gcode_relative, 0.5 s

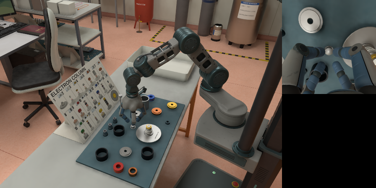R 464 262 67, 0 0 -100, -69 72 0, 31, tips 0 -25 157, 25 0 157, 0 24 157, -25 0 157. Camera -106 949 890, 48 -64 -59, -80 -60 0

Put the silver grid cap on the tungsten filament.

G91 G1 X0.9 Y-0.8 Z-14.4 A-0.1 B0.2 C0.2 S31.3
